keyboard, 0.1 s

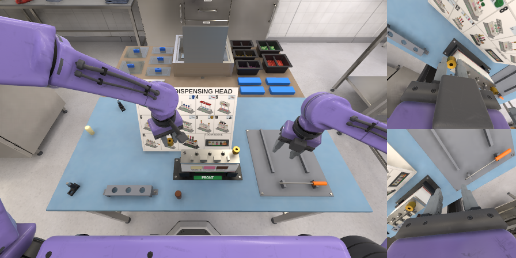R 312 499 259, 0 100 0, 90 0 -44, 46. L -85 495 299, -1 100 1, 89 0 45, 23. Base. Head 0 55. Camera 694, 0 82 57, 100 0 0

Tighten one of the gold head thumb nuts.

R> a5 r1 w1 q4 L> d12 f2 s4 q3 x23
